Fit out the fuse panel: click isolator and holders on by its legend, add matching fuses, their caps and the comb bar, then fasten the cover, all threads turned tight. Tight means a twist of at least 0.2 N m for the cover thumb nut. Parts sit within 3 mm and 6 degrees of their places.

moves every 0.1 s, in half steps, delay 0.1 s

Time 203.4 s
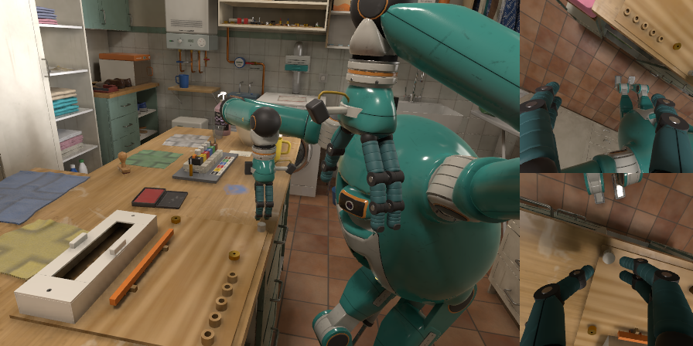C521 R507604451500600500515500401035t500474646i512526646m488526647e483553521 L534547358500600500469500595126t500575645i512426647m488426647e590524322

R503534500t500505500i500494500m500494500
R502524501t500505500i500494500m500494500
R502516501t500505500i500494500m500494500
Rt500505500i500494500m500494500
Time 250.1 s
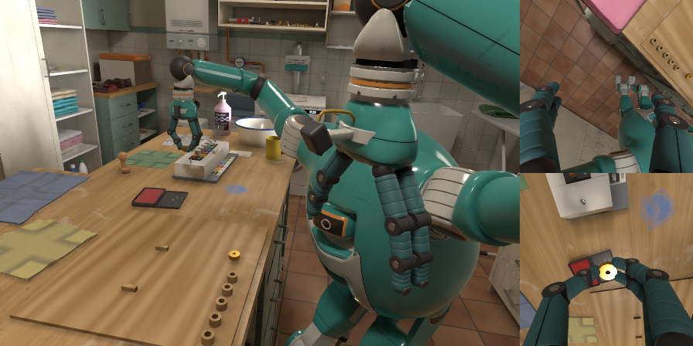C521 R446580509500600500595500468016t500483645i512515646m488517646e504538553 L528547330500600500455499589126t500575645i512426647m488426647e589524304

R493514607500452500500e544506515
R495524588502470501500e530506510
R496532556502486501500
R497536530
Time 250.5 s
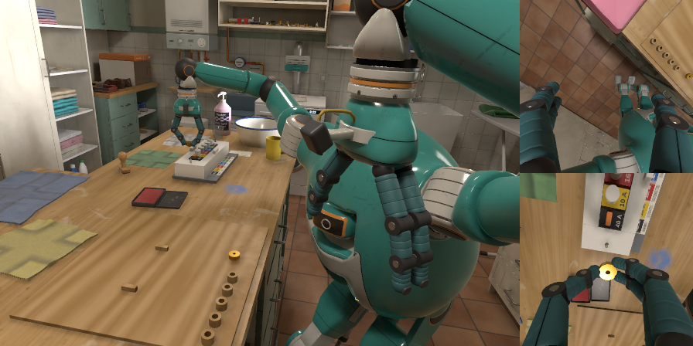C521 R445583533500600499600500504016t500483645i512515646m488517646e513540556 L528547330500600500455500589126t500575645i512426647m488426647e589524304

R499524514t500512496i500491497m500489497
R499510504t500509497i500493498m500490497
hold
hold
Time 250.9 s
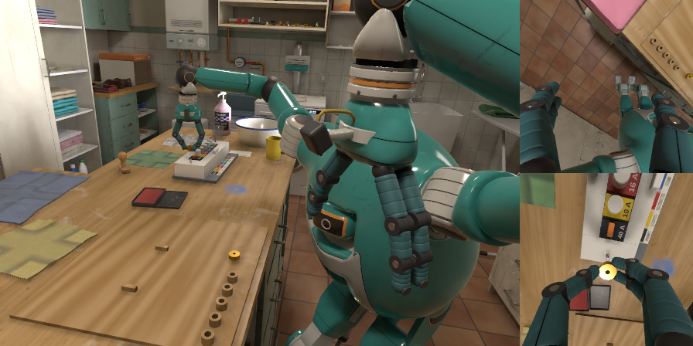C521 R445588536500600499600500505017t500483645i512516646m488517647e515540557 L528547330500600500455500589126t500575645i512426647m488426647e589524304

Rt500510496
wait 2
R502514501
R500528503501500498500
R499530504
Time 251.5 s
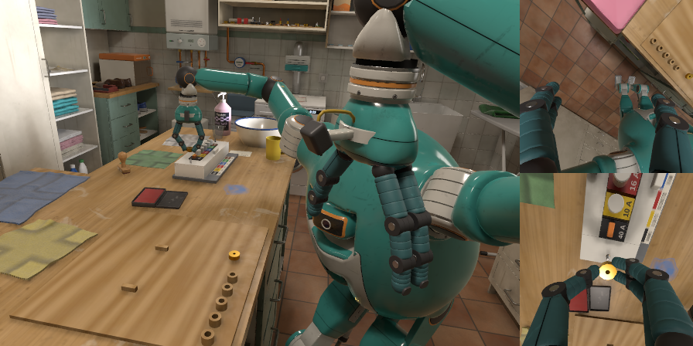C521 R445590536500600500600500505017t500483645i512516646m488517647e515540557 L528547330500600500455500589126t500575645i512426647m488426647e589524304

R499524502
R500514500
R500506500
hold
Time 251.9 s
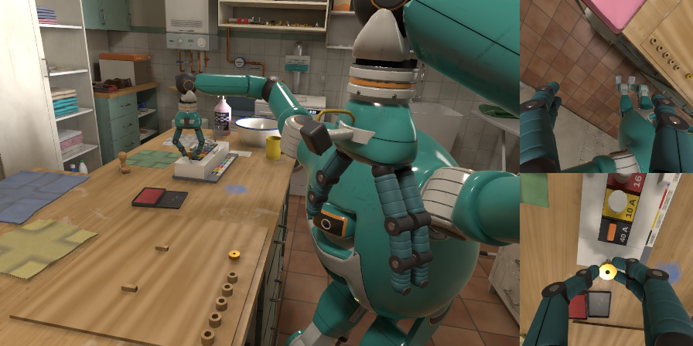C521 R445594536500600500600500505017t500483645i512516646m488517647e515540557 L528547330500600500455500589126t500575645i512426647m488426647e589524304

R500502500
hold
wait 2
R502500501
R504502501
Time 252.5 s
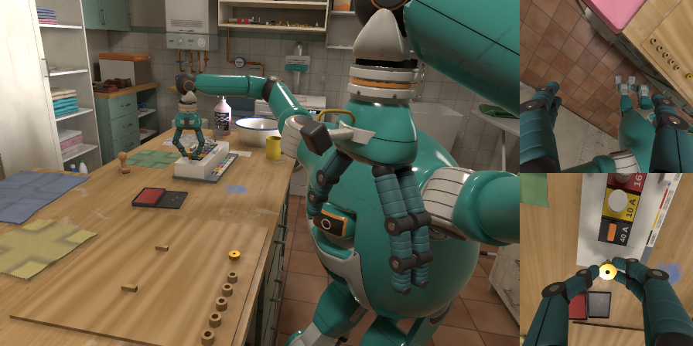C521 R445594536500600500600500505017t500483645i512516646m488517647e515540557 L528547330500600500455500589126t500575645i512426647m488426647e589524304

R504506501
R502510501
R500510500
R500510500
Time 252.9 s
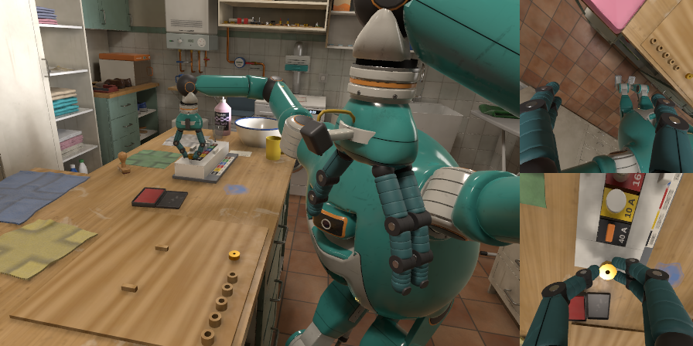C521 R445596537500600500600500505017t500483645i512516646m488517647e516540557 L528547330500600500455500589126t500575645i512426647m488426647e589524304

R500512500t500511496i500492497
R500512500t500510496i500493497
R500512500
R500508500
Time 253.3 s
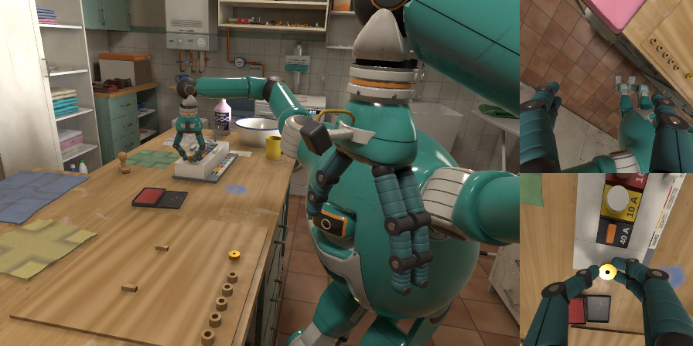C521 R445598537500600500600500505017t500483645i512515646m488517647e516540557 L528547330500600500455500589126t500575645i512426647m488426647e589524304

hold
Rt500512496
Rt500513495i500492497m500489496
Rt500514495i500491497m500488496
R503502500502534501500t500513495i500492497m500489496e502504501
R503502500502582501500t500512496m500490497
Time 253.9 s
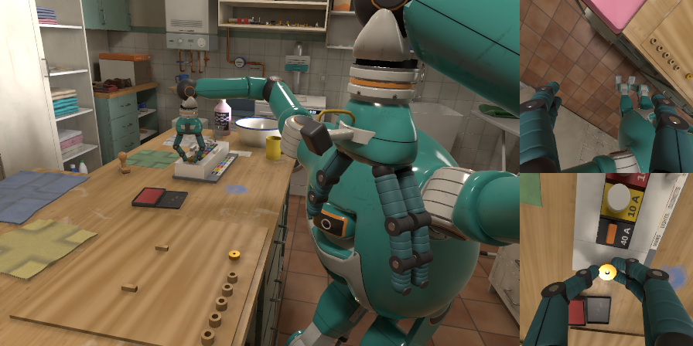C521 R445599537500600500600500502016t500483645i512515646m488517646e516540557 L528547330500600500455500589126t500575645i512426647m488426647e589524304

R503502500499610502500t500511496i500494498
R502502501499618502500m500491497e501494498
R502502501500620500500t500510496
R502502501500620500500
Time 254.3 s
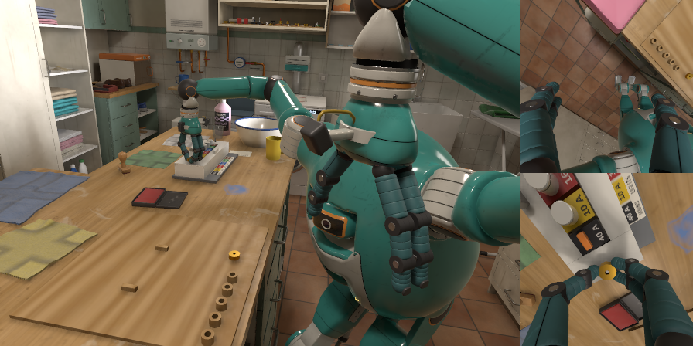C521 R445599537499600500572501431016t500482645i512515646m488517646e517539557 L528547330500600500455500589126t500575645i512426647m488426647e589524304

R502502501500620500500e501494498
R502502501500620500500t500510497i500495498m500491497
R502502501500620500500
R502502501500620500500e501492498
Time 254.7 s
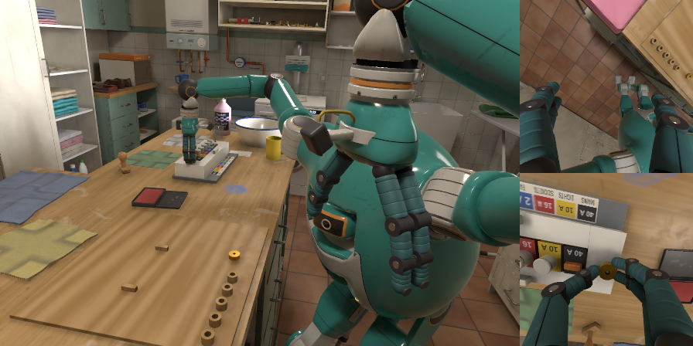C521 R446599537500600500493500400017t500483645i512515646m488517646e517537556 L528547330500600500455500589126t500575645i512426647m488426647e589524304

R502502501500620500500i500494498
R502504501500620500500t500509497
R502504501500618500500e500492497
R502502501500618500500
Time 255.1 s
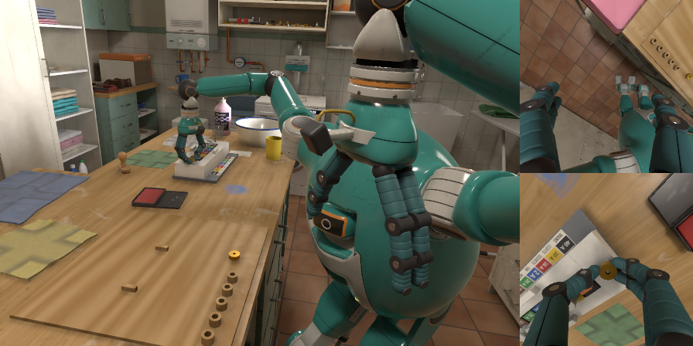C521 R446599536500600500419500441017t500483645i512516646m488517647e517535556 L528547330500600500455500589126t500575645i512426647m488426647e589524304

R502502501501618498500
R502504501501618498500e500492497
R502504501500620500500
R502502501500620500500
